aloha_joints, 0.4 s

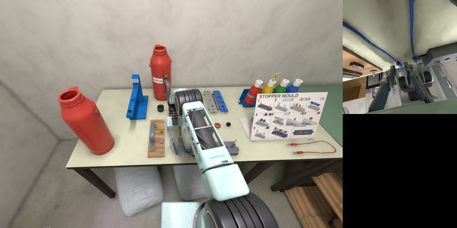R joints -12 83 -1 53 6 96 4, 433 106 31, -77 -6 -63, 8 -100 0, 30. Torso joints 426. Base. Head 0 47. Camera 0 135 782, 68 0 -73, 0 -100 0
[-0.205, 1.443, -0.018, 0.918, 0.107, 1.667, 0.078, 0.22, 0.426, 0.000, 0.000, 0.000, -0.001, 0.819]

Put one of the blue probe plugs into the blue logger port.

[-0.206, 1.463, -0.017, 0.915, 0.107, 1.649, 0.078, 0.22, 0.426, 0.000, 0.000, 0.000, -0.002, 0.819]
